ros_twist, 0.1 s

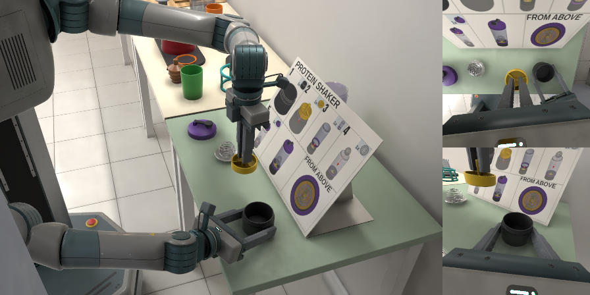R 691 278 19, 7 93 -36, 100 -7 0, 79. L 596 336 145, -1 1 -100, 93 -37 -1, 13. Base. Camera 1112 -312 820, -53 58 -62, 74 67 -1

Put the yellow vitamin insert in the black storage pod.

right_twist: {linear: {x: 0.000, y: 0.000, z: 0.000}, angular: {x: 0.00, y: 0.00, z: 0.00}}
right_gripper: {position: 0.070}
left_twist: {linear: {x: 0.178, y: -0.111, z: -0.054}, angular: {x: 0.01, y: 0.01, z: 0.03}}
left_gripper: {position: 0.007}
cmd_vel: {linear: {x: 0.000, y: 0.000}, angular: {z: 0.00}}
